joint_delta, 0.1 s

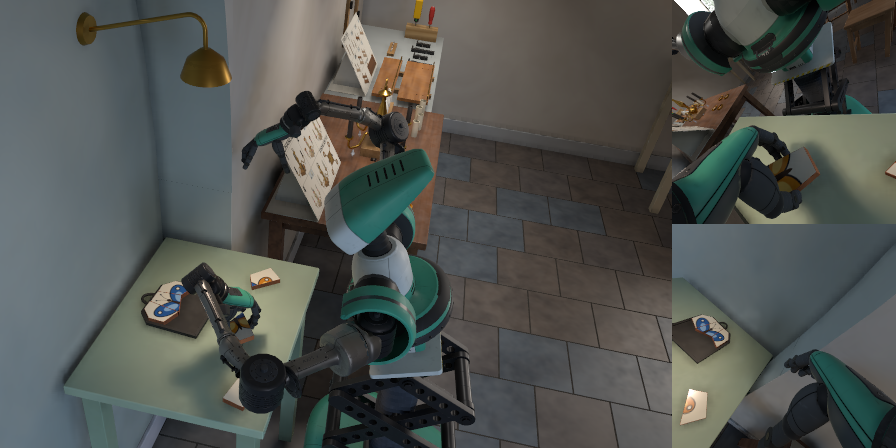R joints 22 120 40 114 115 -83 41, 434 -258 330, -1 0 -100, 100 0 -1, 96, tips 15 -12 123, 21 106 124, 4 106 125, -13 107 122, -28 104 102. L joints 106 46 -84 103 127 -91 -83, 427 100 57, 0 0 -100, 79 62 0, 47, tips 15 -14 124, 23 -74 125, 6 -76 125, -10 -40 58, -22 -40 52. Torso joints 124. Base. Camera 186 1294 1294, 2 -81 -59, -99 -9 10

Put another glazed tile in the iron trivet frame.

R501500500499500500500500 L509453495419483560580485t503467492i498518496m500516495r500499498l500499499 B500500500
